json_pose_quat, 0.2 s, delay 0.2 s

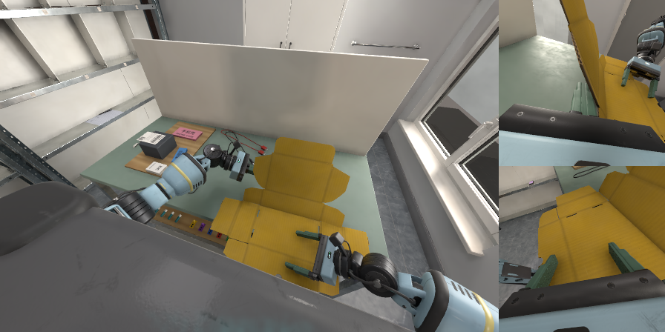R 333 -50 867, 15 85 -50, 99 -16 3, 96. L 537 117 944, 13 -95 -28, -99 -14 0, 0. Base. Camera 114 27 1426, 66 23 -71, 33 -94 0
{"right": {"position": [0.333, -0.050, 0.867], "rotation": [0.314, -0.654, -0.569, -0.387], "gripper": 0.096}, "left": {"position": [0.537, 0.117, 0.944], "rotation": [0.393, 0.603, -0.526, 0.453], "gripper": 0.000}, "base": [0.000, 0.000, 0.000]}

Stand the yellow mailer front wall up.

{"right": {"position": [0.331, -0.052, 0.856], "rotation": [0.319, -0.664, -0.566, -0.370]}, "left": {"position": [0.536, 0.116, 0.945], "rotation": [0.394, 0.602, -0.528, 0.451]}}
